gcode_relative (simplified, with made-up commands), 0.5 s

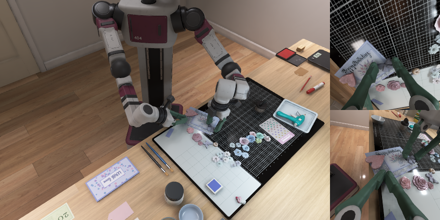R 423 192 25, -39 75 -53, 88 47 0, 0. L 447 324 30, 1 -5 -100, 79 61 -3, 35. Camera 1121 180 822, -68 -7 -73, -10 100 0

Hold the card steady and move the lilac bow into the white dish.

T2 G91 G1 X0.0 Y0.2 Z17.2 A-0.8 B-1.4 C0.0 S34.8
